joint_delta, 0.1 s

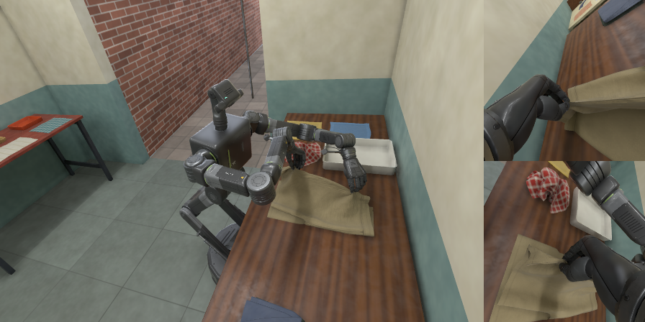R joints 97 5 -80 109 79 -78 20, 329 119 177, 11 -24 -97, 15 96 -22, 0, tips 15 47 122, 16 59 126, 3 54 124, -12 52 122, -28 53 109. L joints 67 35 -50 84 78 -61 -21, 610 123 136, 17 -15 -97, -56 80 -22, 0, tips 15 -47 121, 19 -57 125, 3 -53 124, -12 -50 121, -27 -52 109. Torso joints 252. Base. Camera 761 -824 986, -50 64 -58, 83 54 -13

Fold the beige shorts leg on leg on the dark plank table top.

R501546532527520505490500t504525485i503480492m501493497r500499499 L539469481480476468523500t504476487i500519492m501506496r500499500l500500500 B500500500
